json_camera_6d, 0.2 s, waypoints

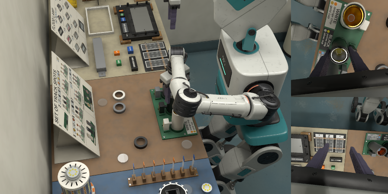R 126 -361 1898, 0 68 74, 9 73 -67, 66. L 125 1 1791, 0 67 74, -80 44 -40, 54. Base. Camera 1422, 0 -68 -74
{"right": {"position": [0.126, -0.361, 1.898], "rotation": [0.996, -0.063, 0.060, 0.087, 0.733, -0.674], "gripper": 0.066}, "left": {"position": [0.125, 0.001, 1.791], "rotation": [0.594, 0.596, -0.541, -0.804, 0.438, -0.401], "gripper": 0.054}, "base": [0.000, 0.000, 0.000]}

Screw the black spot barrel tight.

{"right": {"position": [0.125, -0.361, 1.898], "rotation": [0.996, -0.063, 0.060, 0.087, 0.733, -0.674], "gripper": 0.066}, "left": {"position": [0.126, 0.001, 1.792], "rotation": [0.587, 0.599, -0.545, -0.810, 0.432, -0.397], "gripper": 0.070}, "base": [0.000, 0.000, 0.000]}
